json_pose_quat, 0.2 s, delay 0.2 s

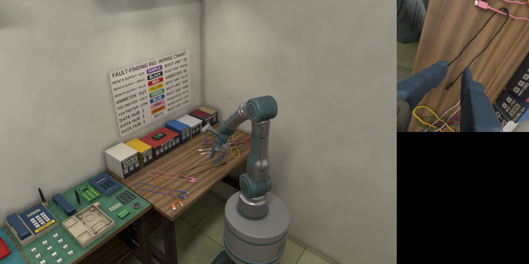R 390 -121 82, 35 6 -93, 93 10 35, 32. Base. Camera -445 999 1087, 56 -66 -51, -77 -64 -1
{"arm": {"position": [0.390, -0.121, 0.082], "rotation": [0.113, 0.656, 0.732, 0.141], "gripper": 0.032}, "base": [0.000, 0.000, 0.000]}

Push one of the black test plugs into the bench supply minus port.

{"arm": {"position": [0.411, -0.205, 0.051], "rotation": [0.147, 0.779, 0.598, 0.117]}}
